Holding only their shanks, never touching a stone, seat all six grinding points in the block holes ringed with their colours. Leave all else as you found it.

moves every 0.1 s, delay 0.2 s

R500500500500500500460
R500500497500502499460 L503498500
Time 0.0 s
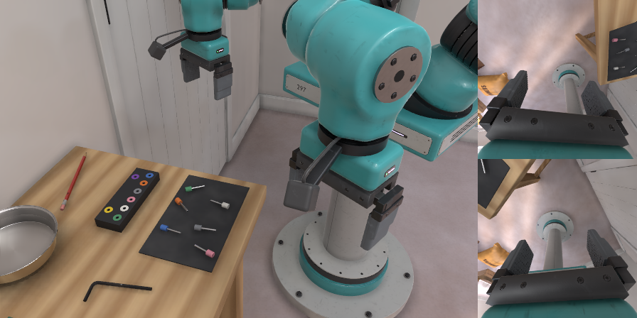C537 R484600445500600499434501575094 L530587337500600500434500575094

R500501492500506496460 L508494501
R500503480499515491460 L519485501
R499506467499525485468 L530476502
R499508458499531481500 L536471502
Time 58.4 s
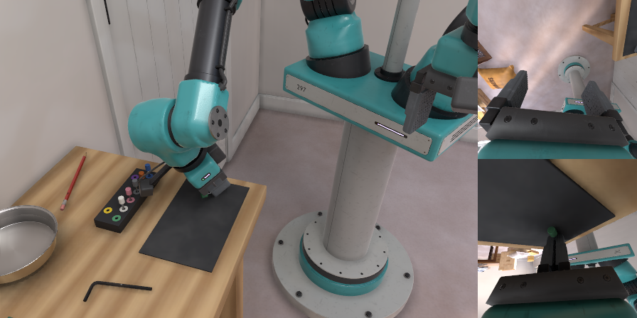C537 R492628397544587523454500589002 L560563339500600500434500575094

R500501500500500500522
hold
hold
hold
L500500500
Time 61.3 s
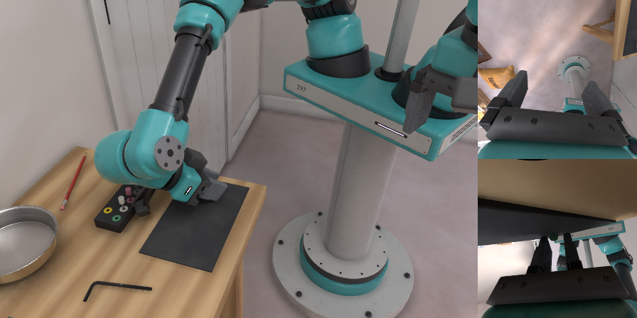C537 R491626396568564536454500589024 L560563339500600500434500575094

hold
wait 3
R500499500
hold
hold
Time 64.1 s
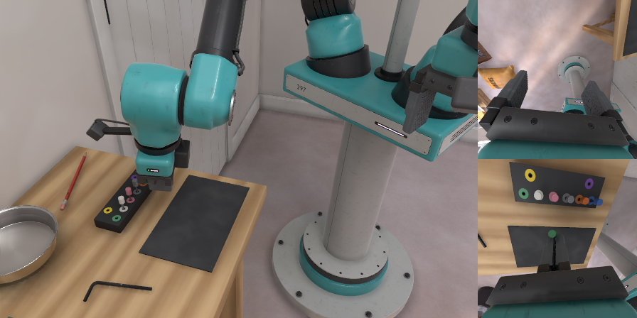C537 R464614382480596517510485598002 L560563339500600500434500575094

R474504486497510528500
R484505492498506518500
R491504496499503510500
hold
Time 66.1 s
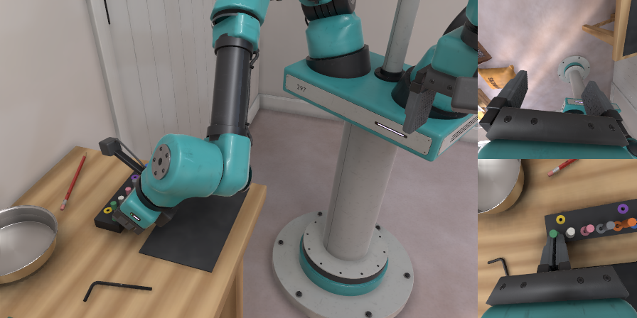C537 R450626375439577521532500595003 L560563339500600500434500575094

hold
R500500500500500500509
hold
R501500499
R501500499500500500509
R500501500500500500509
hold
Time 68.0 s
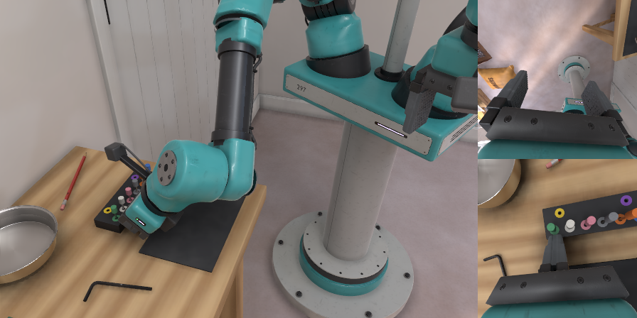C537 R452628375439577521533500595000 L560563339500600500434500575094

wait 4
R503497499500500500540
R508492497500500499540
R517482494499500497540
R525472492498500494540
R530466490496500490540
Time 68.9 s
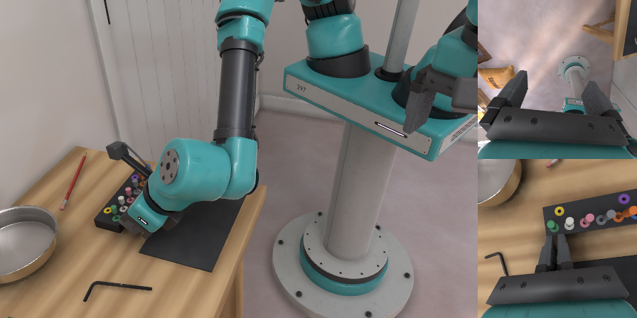C537 R456624373441578521533500595020 L560563339500600500434500575094

R531464490496500486540
R529465490495500484540
R525468491495500485540
R517478494496500489538
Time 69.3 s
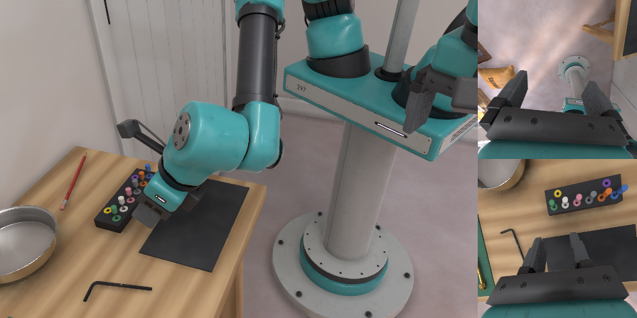C537 R467611369454587516532500595052 L560563339500600500434500575094

R510488497498501493500
R504495499
R500498500500500499500
R499500500
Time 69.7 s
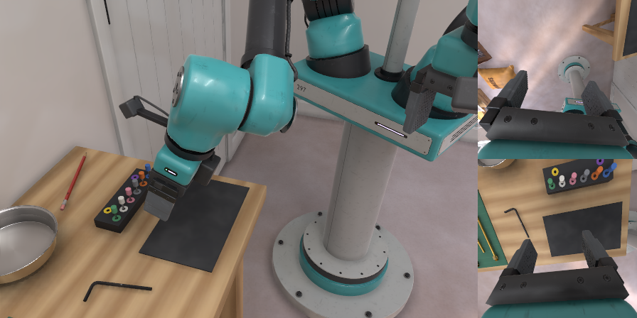C537 R474603367467594511533500595088 L560563339500600500434500575094

hold
hold
hold
hold
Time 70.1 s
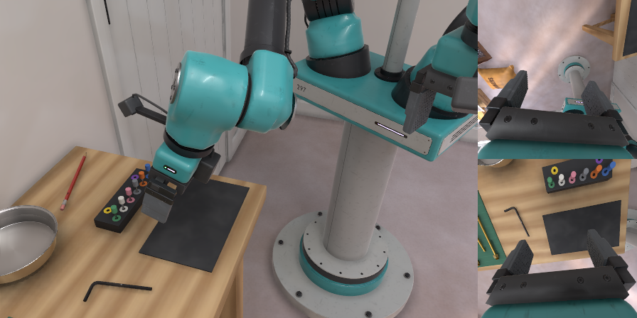C537 R474603367467594511532500595094 L560563339500600500434500575094

hold
hold
hold
hold
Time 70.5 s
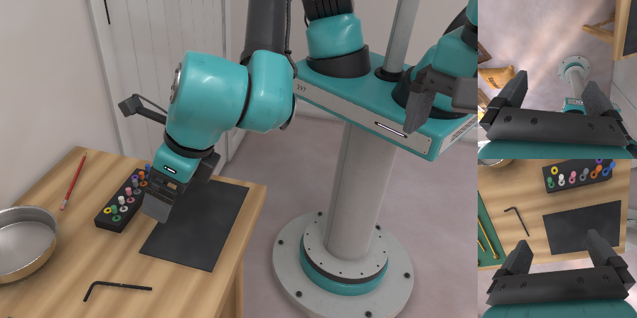C537 R474603367467594511532500595094 L560563339500600500434500575094

hold
hold
hold
hold
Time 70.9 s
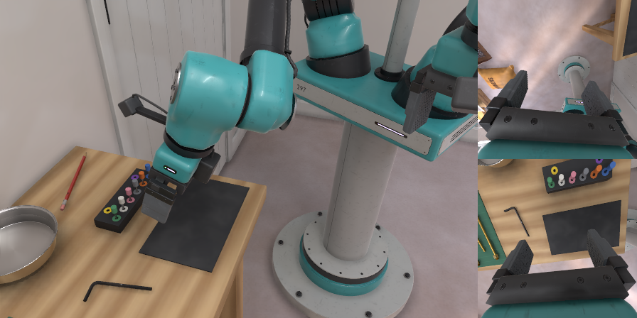C537 R474603367467594511532500595094 L560563339500600500434500575094

done
